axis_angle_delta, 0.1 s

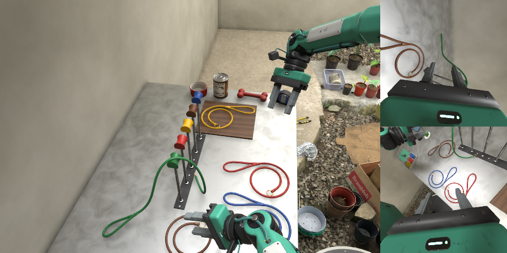R 436 -322 317, 32 55 -77, 59 -75 -29, 60. L 701 28 204, 81 -33 -49, 38 -35 86, 42. Camera 633 416 942, 9 -72 -69, -100 -6 -7

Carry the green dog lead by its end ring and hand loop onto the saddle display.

right position: 0.0 -0.1 0.0
left position: 0.2 -0.1 0.0
